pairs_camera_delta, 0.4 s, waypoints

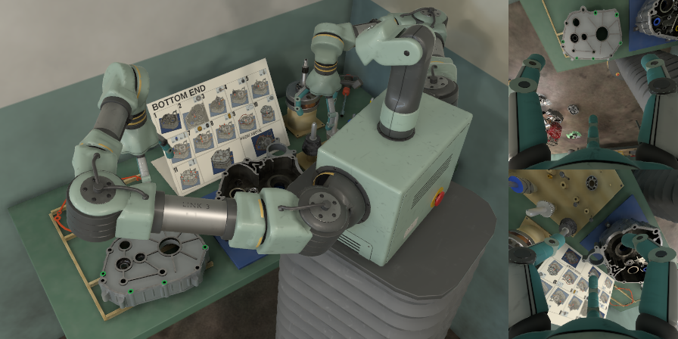R 185 -157 1622, -1 71 71, -65 54 -54, 94, tips 0 -55 147, 47 27 147, -48 27 147. L -245 8 1263, -1 71 70, 65 -54 54, 142, tips 0 82 147, 71 -41 147, -71 -41 147. Base. Camera 1295, 0 -71 -70

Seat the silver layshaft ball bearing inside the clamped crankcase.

R: position x=+31 y=+38 z=+43 rotation rx=+0.1 ry=+0.0 rz=+0.0 grip=-12 thumb thumb_x=+0 thumb_y=+7 thumb_z=-1 index index_x=-8 index_y=-5 index_z=-1 middle middle_x=+8 middle_y=-5 middle_z=-1 | L: position x=+0 y=+0 z=+0 | base forward=+0 left=+0 turn_left=+0.0
